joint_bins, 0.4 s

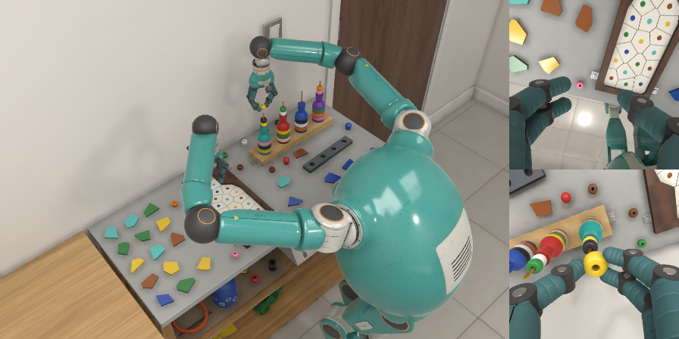R joints 118 51 -69 70 99 -103 -14, 591 -148 260, 0 1 -100, 48 88 1, 13, tips 0 -16 145, 12 16 146, -12 13 146. L joints 115 78 -70 105 -72 99 -35, 476 240 252, 0 0 -100, 0 -100 0, 45, tips 0 32 146, 12 -30 147, -12 -30 147. Torso joints 414. Base. Camera -344 985 1434, 46 -53 -71, -78 -62 -4

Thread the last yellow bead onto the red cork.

128 128 128 128 128 128 128 0 128 128 128 128 128 128 128 128 128 128 128 128 128 128 128 128 93 128 128 128 128 128 128 128 128 128 128 122 89 124
